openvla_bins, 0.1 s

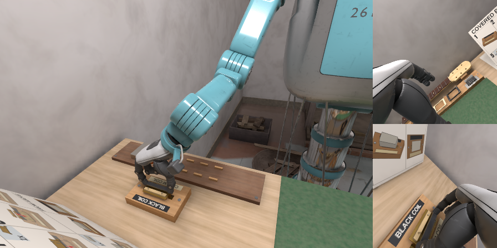R -73 148 494, 7 87 49, -90 -15 40, 39, tips 15 9 124, 15 81 125, 6 44 63. L 294 -108 146, 7 87 48, 45 -46 77, 96, tips 15 12 123, 21 -106 124, 4 -106 125. Base. Camera 414, -7 -87 -48

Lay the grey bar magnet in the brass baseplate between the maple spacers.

128 128 128 128 128 129 63 128 128 128 128 128 128 128 128 128 128 128 128 128 128 128 255 128 128 128 128 128 128 128 128 128 128 128 128
